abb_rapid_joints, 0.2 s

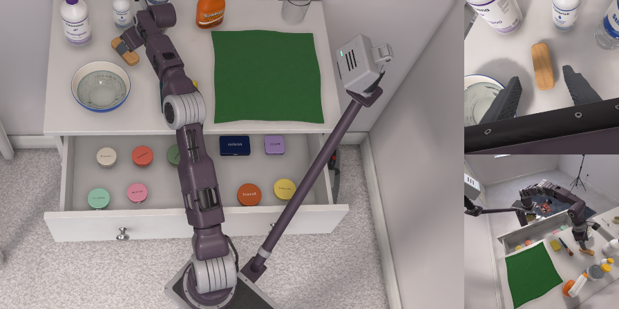R joints 36 57 18 41 -5 58 -21, 678 -324 1052, 47 -5 -88, -10 -99 0, 64. Camera -34 312 2328, 22 -40 -89, -75 -65 11
MoveAbsJ [35.5,56.6,18.1,40.7,-5.1,57.5,-21.2], vmax, fine, tool0;
g_MoveTo 63.8;

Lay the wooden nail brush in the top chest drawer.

MoveAbsJ [35.5,56.5,17.9,41.2,-5.0,56.9,-21.2], vmax, fine, tool0;
